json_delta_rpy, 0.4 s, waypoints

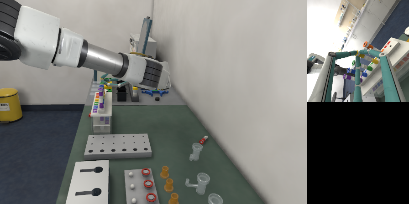R 496 -392 230, 0 98 -20, 1 -20 -98, 9, tips 0 -8 198, 10 6 199, -11 6 199. Base. Camera -460 -444 541, 89 -19 -40, -18 -98 8

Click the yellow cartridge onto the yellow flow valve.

{"arm": {"position": {"x": -0.6, "y": 0.4, "z": -5.3}, "rotation": {"roll": -0.1, "pitch": 0.1, "yaw": 0.0}, "grip": 0.00, "thumb": {"thumb_x": 0.0, "thumb_y": 8.5, "thumb_z": -3.4}, "index": {"index_x": -18.8, "index_y": -6.6, "index_z": -7.7}, "middle": {"middle_x": 19.5, "middle_y": -6.8, "middle_z": -7.9}}, "base": {"forward": 0.0, "left": -0.2, "turn_left": 0.0}}
